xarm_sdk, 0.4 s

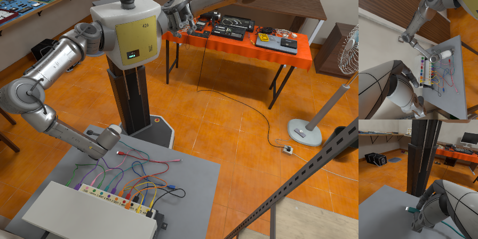R 299 -335 34, -32 -29 -90, -62 78 -3, 0, tips 18 39 122, 19 62 123, 7 48 69, -11 45 61. L 446 29 567, 51 1 -86, 13 99 8, 12, tips 16 -31 122, 18 -71 124, 7 -47 80, -11 -43 71. Base. Camera 998 -435 923, -50 42 -76, 60 80 4
right.set_servo_cartesian([299.3, -335.1, 33.7, -177.8, -25.5, -142.7])
right.set_gripper_position(0)
right.move_thumb(17.8, 39.0, 121.7)
right.move_index(19.1, 62.2, 122.8)
right.move_middle(7.0, 47.6, 68.6)
right.move_ring(-10.7, 44.9, 61.2)
left.set_servo_cartesian([445.5, 29.3, 566.7, 174.6, 30.0, 170.0])
left.set_gripper_position(98)
left.move_thumb(16.4, -30.6, 122.3)
left.move_index(18.3, -70.8, 123.6)
left.move_middle(6.6, -46.9, 80.0)
left.move_ring(-10.8, -43.5, 71.2)
base.move(0.0, 0.0, 0.0)

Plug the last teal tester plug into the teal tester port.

right.set_servo_cartesian([303.4, -321.2, 96.8, -177.6, -25.9, -115.3])
right.move_thumb(17.8, 47.5, 119.0)
right.move_index(20.3, 54.6, 119.2)
right.move_middle(6.9, 47.5, 68.6)
right.move_ring(-10.7, 46.2, 60.3)
left.set_servo_cartesian([445.7, 30.5, 566.5, 174.7, 30.0, 170.0])
left.set_gripper_position(94)
left.move_thumb(16.8, -30.8, 122.6)
left.move_index(17.8, -70.2, 123.0)
left.move_middle(6.5, -46.8, 79.4)
left.move_ring(-10.8, -43.5, 70.7)
